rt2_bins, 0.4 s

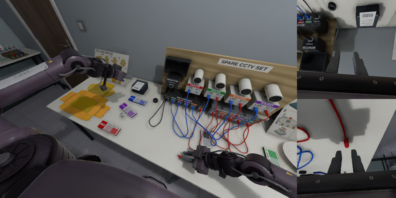R 349 -87 46, 7 63 -77, -99 11 0, 21. L 551 359 314, 76 -20 -62, 26 97 0, 28. Base. Head 24 46. Camera 127 33 659, 63 28 -72, 41 -91 0

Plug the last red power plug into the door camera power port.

0 128 135 109 119 129 125 206 128 128 128 128 128 128 191 128 128 128 128 128
